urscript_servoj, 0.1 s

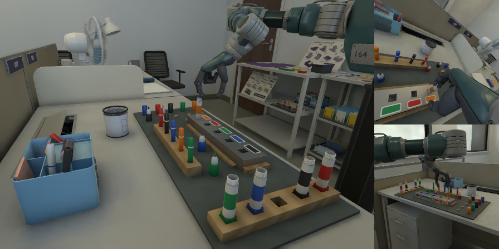R joints 97 61 -106 127 -129 90 -72, 482 -228 137, 1 0 -100, 79 -62 1, 39, tips 15 22 124, 24 75 126, 7 77 127, -10 40 66, -22 39 59. Torso joints 621. Base. Camera 840 393 304, -38 -85 -36, -92 40 3
servoj([1.6984, 1.0589, -1.8559, 2.2236, -2.2601, 1.5786, -1.2617])
rq_move(150)
set_thumb([0.015, 0.022, 0.124])
set_index([0.024, 0.075, 0.126])
set_middle([0.007, 0.077, 0.127])
set_ring([-0.010, 0.040, 0.066])
set_little([-0.022, 0.039, 0.059])
set_torso([0.621])
set_base([0.000, 0.000, 0.0000])

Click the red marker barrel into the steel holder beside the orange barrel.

servoj([1.7043, 0.9100, -1.8503, 2.2303, -2.2074, 1.6549, -1.1336])
rq_move(158)
set_index([0.024, 0.073, 0.125])
set_middle([0.007, 0.073, 0.126])
set_little([-0.021, 0.039, 0.060])
set_torso([0.623])
